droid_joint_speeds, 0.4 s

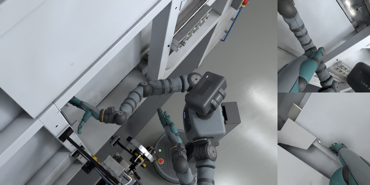R joints 96 -4 -56 58 -5 -76 148, 673 15 1464, 91 41 1, 41 -91 0, 96, tips 15 -36 106, 22 129 107, 5 128 109, -12 129 106, -30 124 85. L joints 132 77 -80 128 -12 51 -116, 184 40 1443, -62 -77 -15, -78 59 20, 30, tips 55 -104 74, 26 -143 97, 5 -153 102, -17 -145 98, -40 -123 85. Torso joints 839. Camera 425 410 2664, -5 -38 -93, -100 8 2

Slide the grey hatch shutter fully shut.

[0.12, -0.03, -0.18, -0.20, 0.16, 0.14, 0.11, 0.00, 0.000, 0.000, 0.000, 0.001, 0.003, 0.001, -0.001, 0.006, -0.001, -0.001, 0.004, -0.002, 0.000, 0.000, 0.000, 0.00, -0.01, 0.00, -0.01, 0.00, 0.00, 0.00, 0.69, 0.000, 0.000, 0.000, 0.000, 0.000, 0.000, 0.000, 0.000, 0.000, 0.000, 0.000, 0.000, 0.000, 0.000, 0.000, -0.002]
